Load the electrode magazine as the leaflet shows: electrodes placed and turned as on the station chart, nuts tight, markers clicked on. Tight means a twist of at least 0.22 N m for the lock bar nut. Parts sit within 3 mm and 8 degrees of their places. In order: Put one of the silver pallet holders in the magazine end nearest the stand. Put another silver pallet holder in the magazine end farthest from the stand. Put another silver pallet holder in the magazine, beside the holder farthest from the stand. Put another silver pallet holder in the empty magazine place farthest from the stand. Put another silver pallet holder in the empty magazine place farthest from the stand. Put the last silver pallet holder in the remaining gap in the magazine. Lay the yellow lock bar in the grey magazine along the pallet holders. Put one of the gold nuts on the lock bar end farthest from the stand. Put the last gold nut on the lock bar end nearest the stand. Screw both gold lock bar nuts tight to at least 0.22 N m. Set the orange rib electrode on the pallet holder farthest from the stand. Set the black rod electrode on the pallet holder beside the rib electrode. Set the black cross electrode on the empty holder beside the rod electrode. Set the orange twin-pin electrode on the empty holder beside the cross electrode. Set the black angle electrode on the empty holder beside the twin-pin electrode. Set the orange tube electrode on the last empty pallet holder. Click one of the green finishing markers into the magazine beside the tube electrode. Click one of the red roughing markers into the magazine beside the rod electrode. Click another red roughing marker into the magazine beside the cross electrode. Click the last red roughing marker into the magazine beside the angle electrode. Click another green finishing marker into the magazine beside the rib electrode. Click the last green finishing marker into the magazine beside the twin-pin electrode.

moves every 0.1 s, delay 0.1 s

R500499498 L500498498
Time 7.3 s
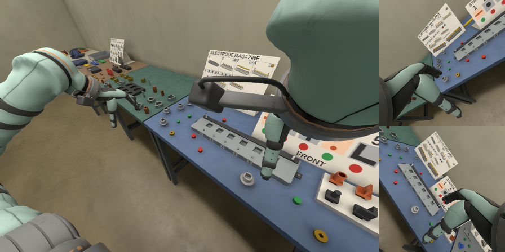C541 R529544283500600497552503585080t513490603i518589604m503590605e587496239 L443562338500600500450500413081t513510603i518411604m503410605e377551281 E530532

B502502494
B508507480
B515513463
R501500504 B520518450
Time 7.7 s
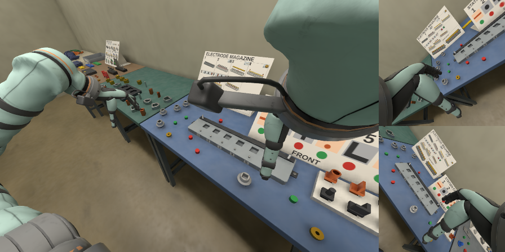C541 R529544284500600497552502585080t513490603i518589604m503590605e587497241 L443561338500600500450500413081t513510603i518411604m503410605e376551280 E530532

B523520443
B524519443
B521517450
B514512464
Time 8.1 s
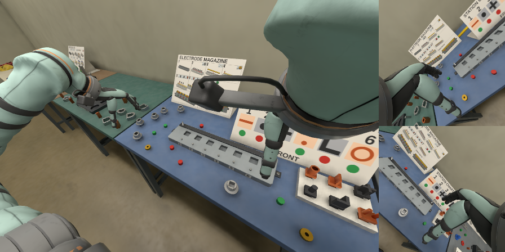C542 R529545283500600496552503585080t513490603i518589604m503590605e588496237 L443562337500600499450500413081t513510603i518411604m503410605e377551280 E530532

R501497493 L501496494 B507506482
hold
hold
hold
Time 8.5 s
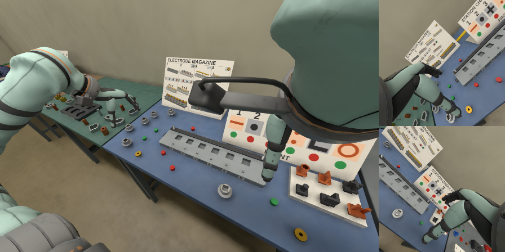C541 R529544283500600497552502585080t513490603i518589604m503590605e587496239 L443561337500600500450500413081t513510603i518411604m503410605e377551281 E530532

hold
hold
hold
hold
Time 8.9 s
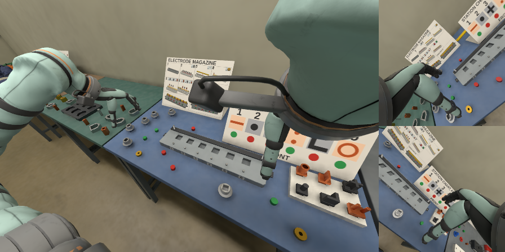C541 R529545283500600497552503585080t513490603i518589604m503590605e587496238 L443562338500600500450500413081t513510603i518411604m503410605e377551281 E530532

hold
hold
hold
R501504500e501505503 L501503500e501504502
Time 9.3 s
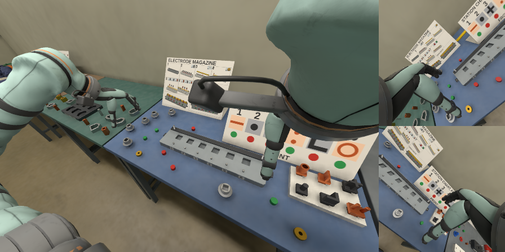C541 R529544283500600497552503585080t513490603i518589604m503590605e587496239 L443562338500600500450500413081t513510603i518411604m503410605e377551281 E530532

R502514502499500501500e503515507 L501511500e502513503
R505526506498500501500e506527512 L501519500499500500500e502522504
R507536509496500502500e509535516 L502525500e503528504
R507538510496500503500e509536517 L502524500500500501500e503529504
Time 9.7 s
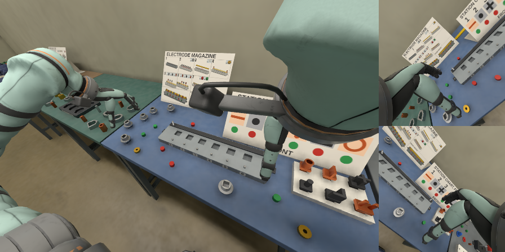C543 R528548282498600493552507585080t513490603i518589604m503590605e588498240 L441562334500600499450499413081t513510603i518411604m503410605e375552278 E530532

R506533508497500502500e508533515 L500519499e502526503
R505530506497500502500e507532514 L499515497e502525503
R504529505497500502500e507532514 L499514496e503526504
R504523505498500501500e506528512 L500510497501500499500e503523505
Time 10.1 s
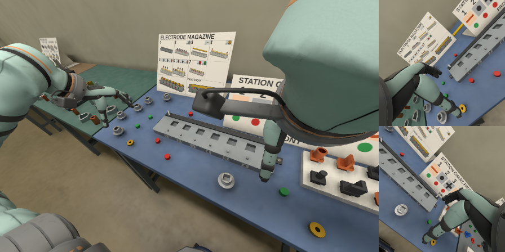C546 R527551280495599488551513585080t513490603i518589604m503590605e588501240 L437559327499600499451499413081t513510603i518411604m503410605e373551272 E530532

R502511502e503517507 L500502497e502514504
Re501506502 L499497497
hold
hold
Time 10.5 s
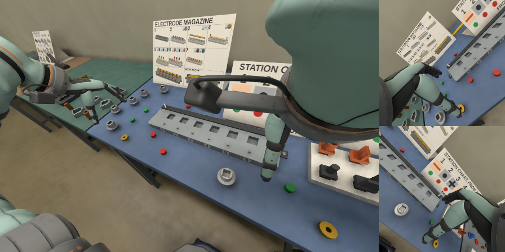C547 R525548278494599487551514585080t513490603i518589604m503590605e587499239 L435554324500600500451500413081t513510603i518411604m503410605e371550269 E530532

hold
R501500500
R501500500499500501500
R499500498499501503500e503501499
